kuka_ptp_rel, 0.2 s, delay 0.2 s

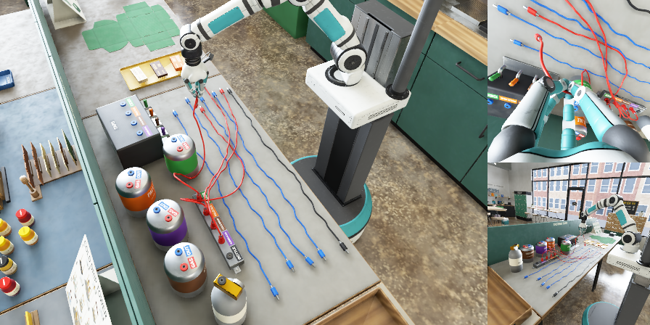R joints 22 33 86 0 61 -81, 616 -219 278, 0 0 -100, 50 86 0, 3, tips 0 -10 146, 3 -1 148, 8 9 148, -4 6 150, -8 -3 146. Torso joints 747. Base. Camera 1008 910 1285, -30 -56 -78, -88 47 0

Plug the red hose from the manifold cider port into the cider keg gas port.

GRIP(25.6)
